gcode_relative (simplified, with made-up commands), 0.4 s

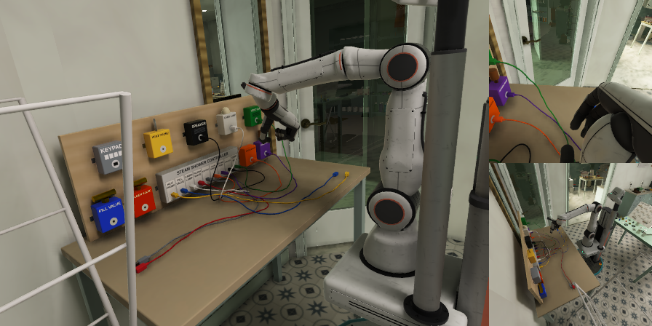R 541 -125 193, 43 -12 -89, -34 -94 -4, 16, tips 24 40 155, 24 93 157, 9 62 105, -14 58 93, -30 56 84. Base. Camera -161 821 485, 65 -70 -30, -75 -65 -10

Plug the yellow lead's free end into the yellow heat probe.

G91 G1 X-55.3 Y-68.0 Z-29.3 A0.6 B0.0 C-8.2 S16.3
